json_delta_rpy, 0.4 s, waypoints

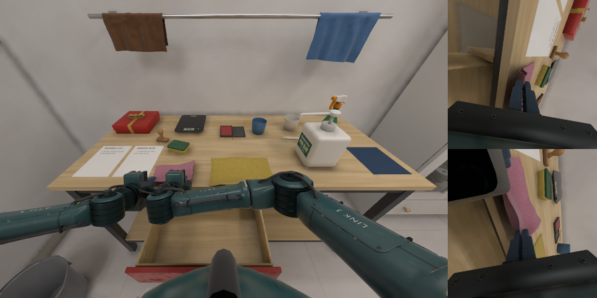R 481 147 787, 84 1 -54, 54 0 84, 3. L 477 265 787, 84 0 -54, 54 -1 84, 4. Base. Head 0 38. Camera 116 0 1217, 79 0 -62, 0 -100 0

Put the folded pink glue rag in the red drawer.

{"right": {"position": {"x": -68.9, "y": -29.2, "z": 72.3}, "rotation": {"roll": 0.3, "pitch": 23.4, "yaw": 0.1}, "grip": 0.04}, "left": {"position": {"x": -61.1, "y": -26.2, "z": 70.5}, "rotation": {"roll": -0.1, "pitch": 24.1, "yaw": 0.2}, "grip": 0.03}}
